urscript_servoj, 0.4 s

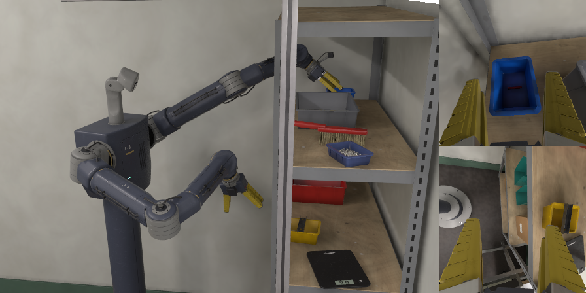R joints 79 23 -73 110 -135 97 -45, 567 34 1071, 20 38 -90, 96 11 26, 110. L joints 121 4 98 49 -66 -74 158, 809 610 1441, 75 22 -63, 28 -96 0, 110. Camera 1148 -1492 1889, -39 86 -33, 92 40 -2
servoj([1.3738, 0.4069, -1.2804, 1.9126, -2.3481, 1.6942, -0.7908]) # right
rq_move(1) # right
servoj([2.1151, 0.0753, 1.7018, 0.8554, -1.1595, -1.2988, 2.7541]) # left
rq_move(0) # left

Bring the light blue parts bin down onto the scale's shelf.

servoj([2.0782, 0.0783, 1.7070, 0.8595, -1.1366, -1.2694, 2.7289]) # left
rq_move(93) # left
